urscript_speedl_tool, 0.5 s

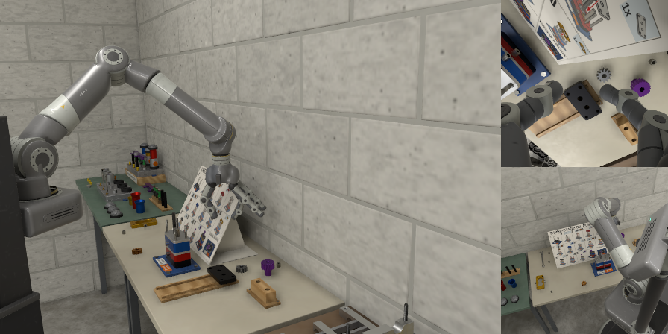R -100 457 1429, 2 100 5, 99 -1 -16, 46, tips 0 -39 176, 30 124 158, 0 30 178, -30 124 157. Base. Camera 645, -1 21 98, 100 3 0

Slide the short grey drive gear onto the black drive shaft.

speedl(in_tool([-0.070, 0.097, 0.074, 0.04, 0.05, -0.71]), a=5)
rq_move(175)
set_thumb([0.000, 0.006, 0.000])
set_index([0.000, 0.000, 0.002])
set_middle([0.000, 0.000, 0.000])
set_ring([0.000, 0.000, 0.000])
set_base([0.000, 0.000, 0.000])
